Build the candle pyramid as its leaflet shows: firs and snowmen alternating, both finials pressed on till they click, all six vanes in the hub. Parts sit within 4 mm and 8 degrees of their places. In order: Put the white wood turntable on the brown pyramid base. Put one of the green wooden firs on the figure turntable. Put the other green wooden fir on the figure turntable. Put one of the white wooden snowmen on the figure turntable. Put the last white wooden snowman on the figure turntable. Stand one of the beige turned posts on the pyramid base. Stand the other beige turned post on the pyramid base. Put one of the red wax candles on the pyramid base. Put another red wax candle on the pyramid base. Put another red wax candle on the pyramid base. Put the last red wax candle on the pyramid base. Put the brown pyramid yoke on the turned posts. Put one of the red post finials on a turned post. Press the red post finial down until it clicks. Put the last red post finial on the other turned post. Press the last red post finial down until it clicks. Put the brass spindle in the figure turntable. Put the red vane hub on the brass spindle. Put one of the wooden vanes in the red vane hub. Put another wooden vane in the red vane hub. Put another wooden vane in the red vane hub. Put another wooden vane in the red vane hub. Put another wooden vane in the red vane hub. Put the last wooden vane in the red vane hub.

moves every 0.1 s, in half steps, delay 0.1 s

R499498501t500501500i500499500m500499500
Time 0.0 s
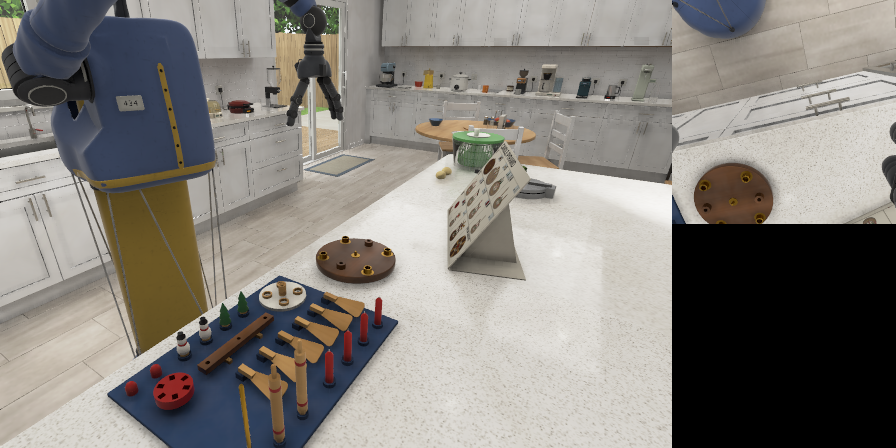C525 R482549555499600500576501565153t500408677i515590678m485590678e410433477

R496500496t500509500i500491500m500491500
R491504484t500512500i500488500m500488500
R485508468t500511500i500489500m500489500
R477514453t500508499i500490499m500490499
R475516445t500506500i500489500m500489500
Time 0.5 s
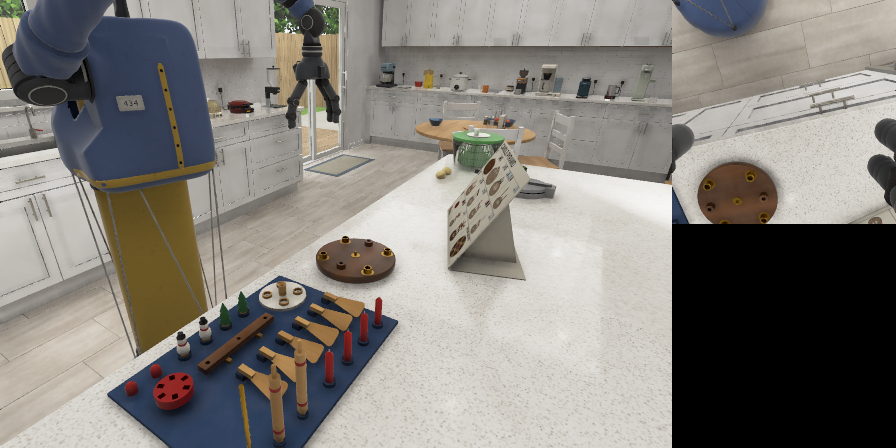C525 R480552549499600500576501565132t500422677i515576679m485576679e408434471

R474518440t500506500i500489500m500489500
R474518440t500506500i500489500m500489500e476504449
R474518443t500507500i500489500m500489500
R475516442t500508500i500489500m500489500
R475518442t500508500i500489500m500489500
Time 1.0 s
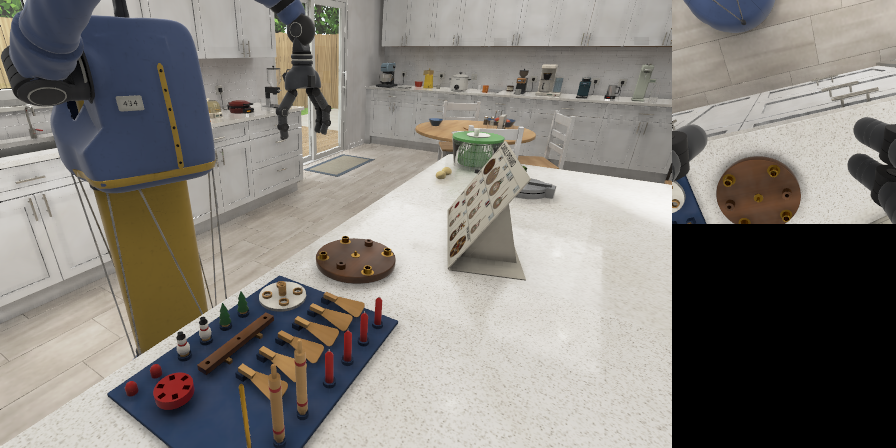C525 R474557533499600500576500565105t500432677i515559678m485559678e402436457

R475520442t500509500i500489500m500489500
R475520442t500509500i500488500m500488500e473506454
R475518442t500509500i500488500m500488500
R475516442t500509500i500488500m500488500
R476518443t500509500i500488500m500488500
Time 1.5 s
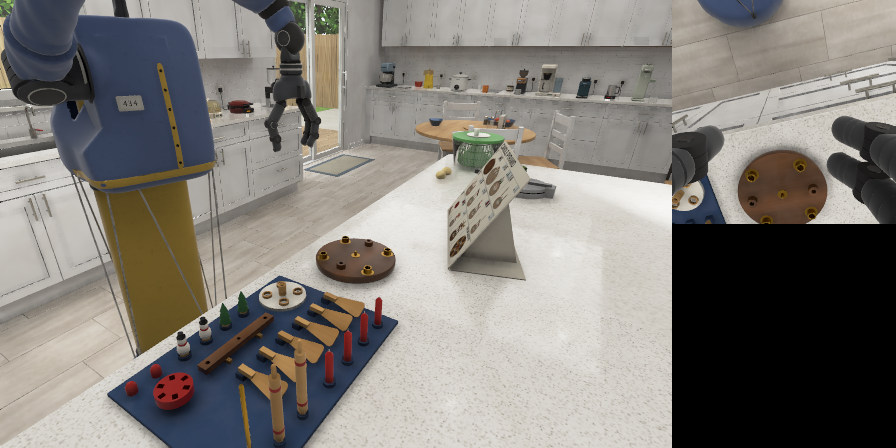C525 R468562517499600501576500565074t500445677i515542678m485542678e395438444

R477518443t500511500i500488500m500488500
R478520442t500511500i500487500m500487500e470508457
R478518442t500512500i500488500m500488500
R477518443t500512500i500494500m500494500
R476518443t500513500i500496500m500496500
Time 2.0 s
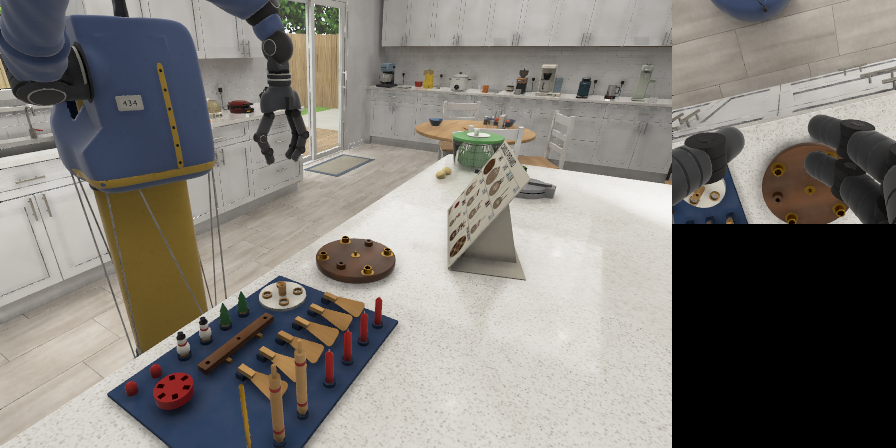C525 R462568502499600501576500565041t500462677i515525678m485525678e386440433

R477518443t500513500
R477518443t500504499i500495499m500495499e465510464
R477518443t500511496i500489497m500489497e465508467
R477518443t500505499i500498499m500498499
R476518443t500502501i500503501m500503501
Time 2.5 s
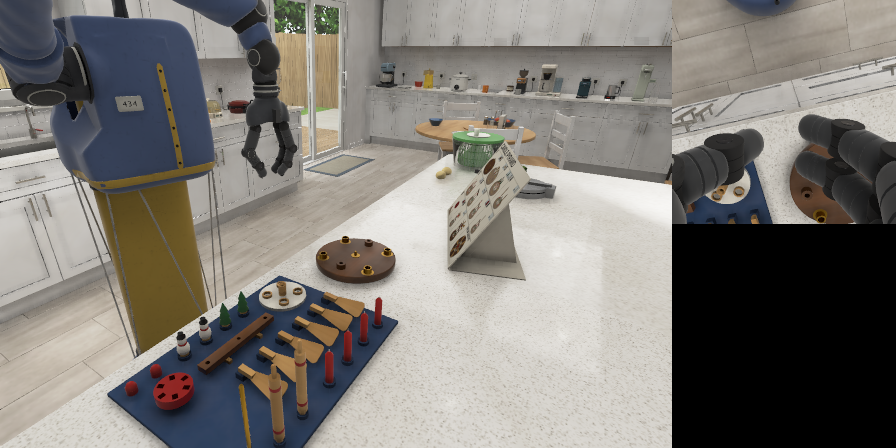C525 R456573486499600501576500565018t500477675i515517677m485517677e377443423

R478520445t500498502
R482516452i500504501m500504501
R486510467
R493504483
Re497498500
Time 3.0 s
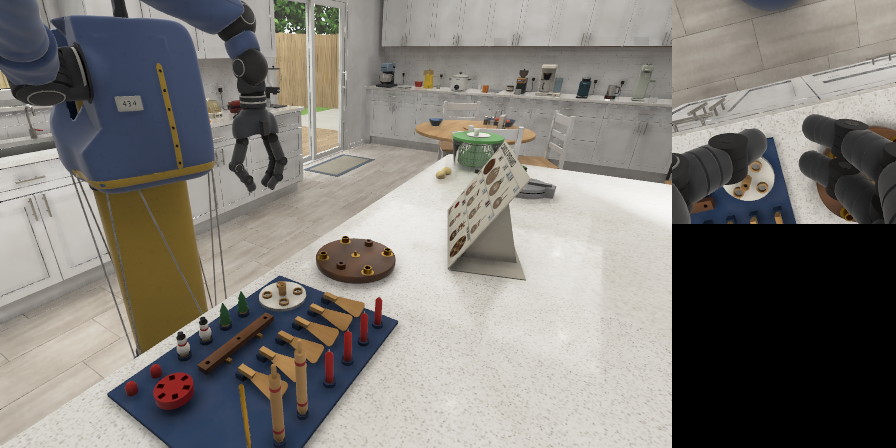C525 R451577474499600501576500565025t500475677i515523678m485523678e370446416

hold
hold
hold
hold
hold
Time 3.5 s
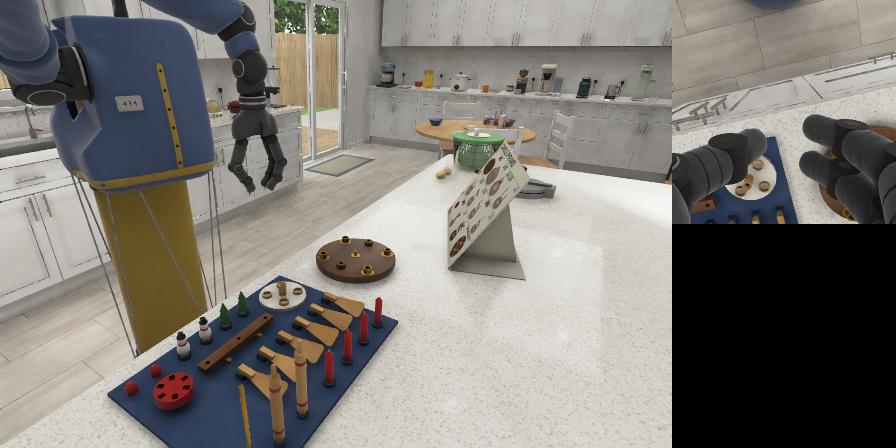C525 R451577474499600500576500565026t500475677i515523678m485523678e370445416

R500496506
hold
hold
hold
B501501501
B508506507
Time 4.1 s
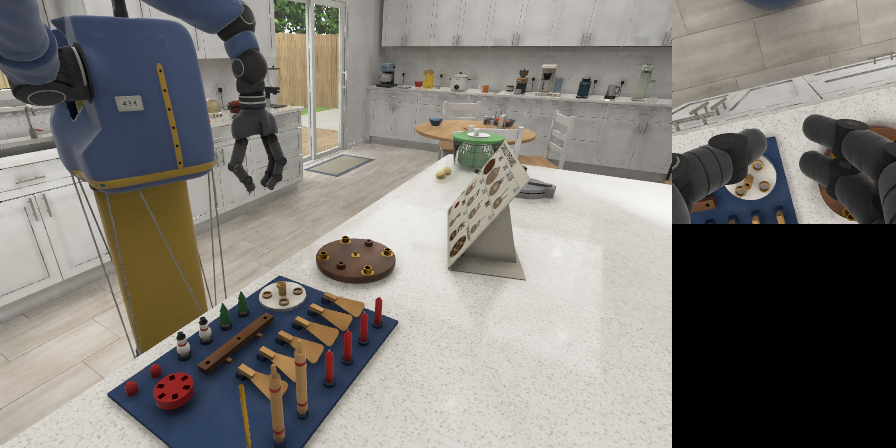C525 R451576475499600500576500565026t500475677i515523678m485523678e370445416

B518515518
B528524527
B533529532
B532529532
B526523526
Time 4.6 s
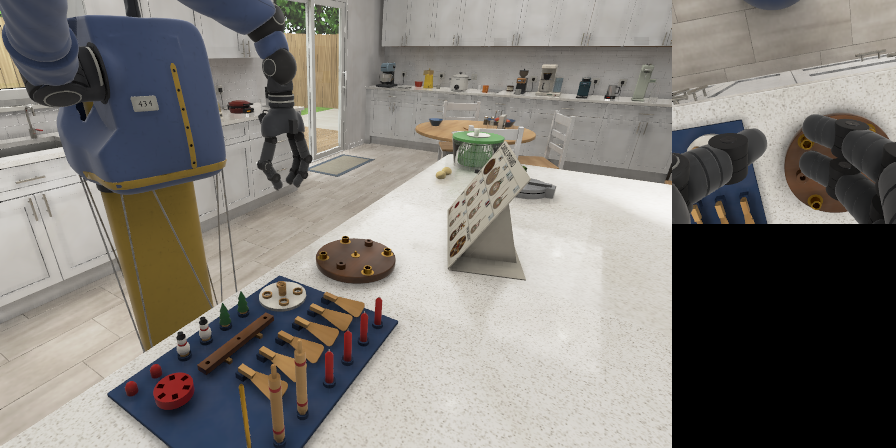C525 R475577482499600501570500571026t500475677i515523678m485523678e403446418

B516513516
hold
hold
hold
hold
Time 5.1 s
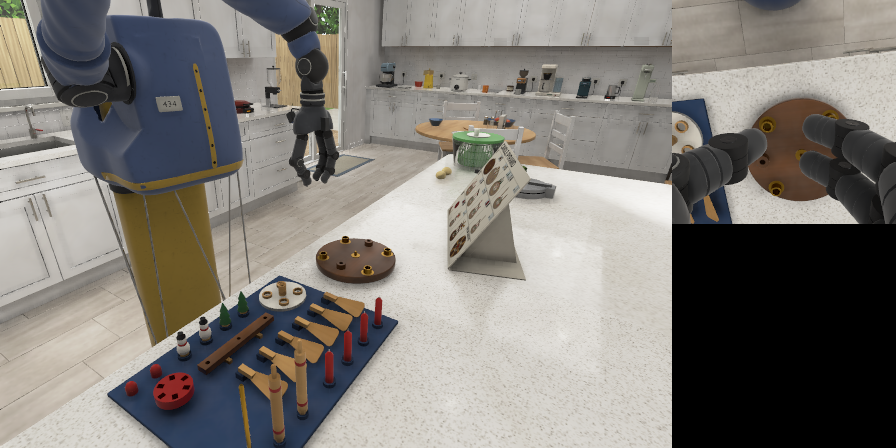C525 R483576487499600500568500574026t500475677i515523678m485523678e411445419

hold
hold
hold
hold
R495504493
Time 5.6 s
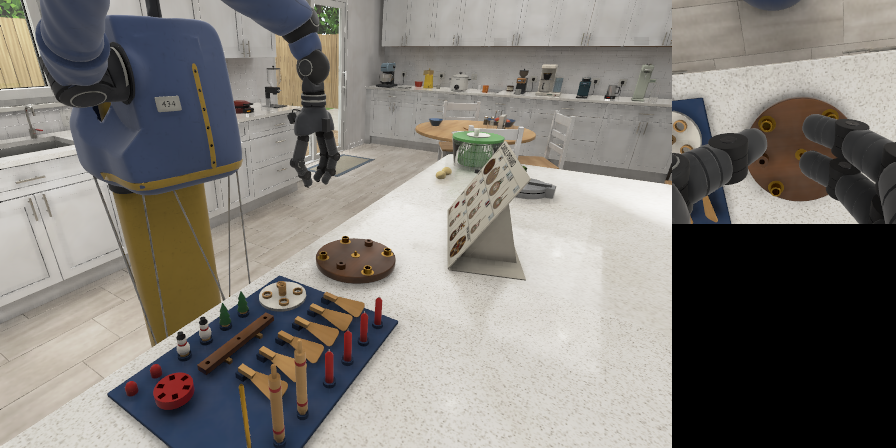C525 R485577486499600500568500574026t500475677i515523678m485523678e411445419

R494514480
R490528458
R485540440502500499500
R478550423e461536447
R474554413502500499500e455536446
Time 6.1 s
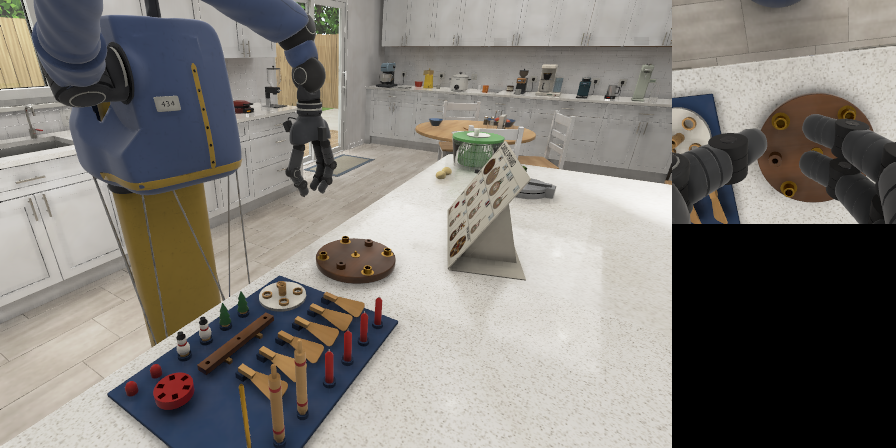C525 R482584476499600501568499574026t500475677i515523678m485523678e405451410

R476556412e455540446
R476558412502500499500e455546446
R476558412e453544450
R476556409e453544453
R476558412499502498500e454546454
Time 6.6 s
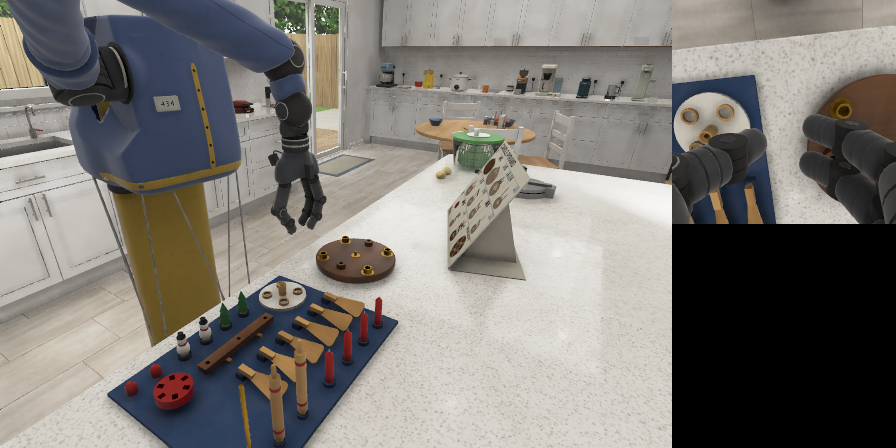C525 R476599452500600503567498574026t500475677i515523678m485523678e393462397

R476554412502502499500e454542459
R476552419e458540464
R481548433e468538471
R489538459499500498500e482528481
R496528483e495522489
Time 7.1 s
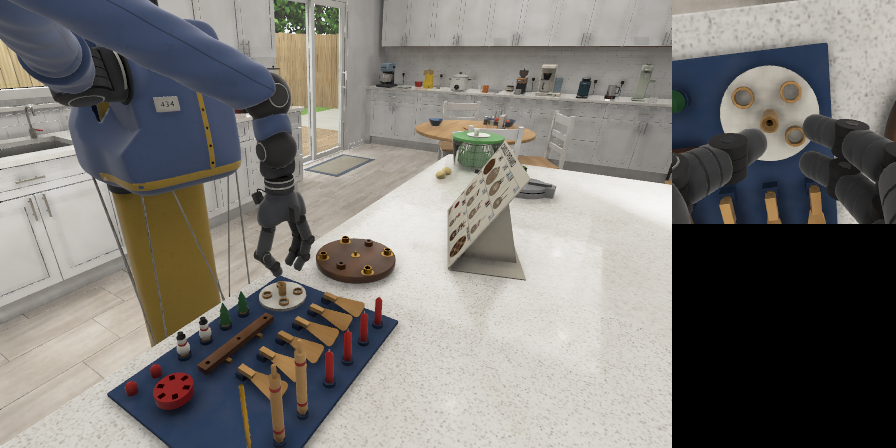C525 R470613431500600505568496573026t500475677i515523678m485523678e384471389

R499514498
hold
hold
hold
hold
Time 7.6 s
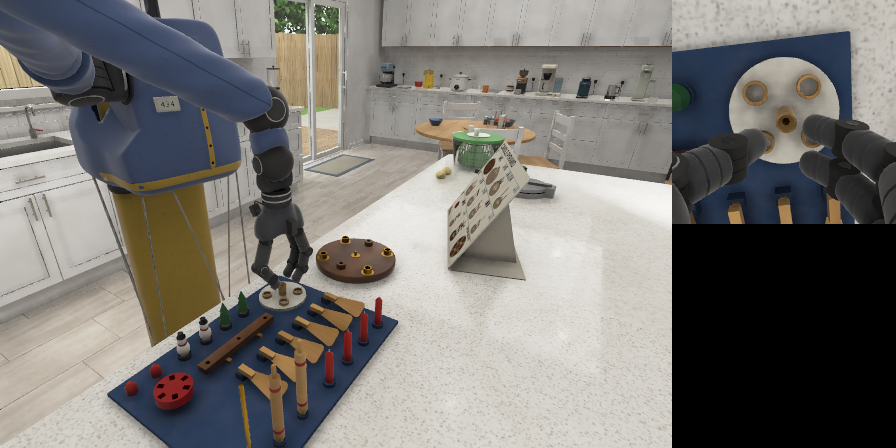C525 R470616430501600505568496573026t500475677i515523678m485523678e384472388

hold
R502496503
R503496505
hold
hold
hold
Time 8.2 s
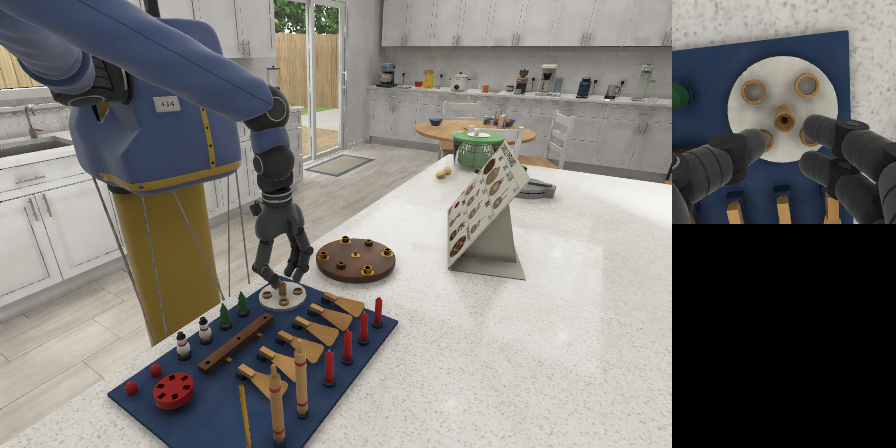C525 R470616430501600504568496573026t500475677i515523678m485523678e385472389

R496508505
R493518507502498499500t500503500i500497500m500497500
R495524506t500505499i500496499m500496499
R498524504t500503500i500497500m500497500
Rt500506498i500495499m500495499
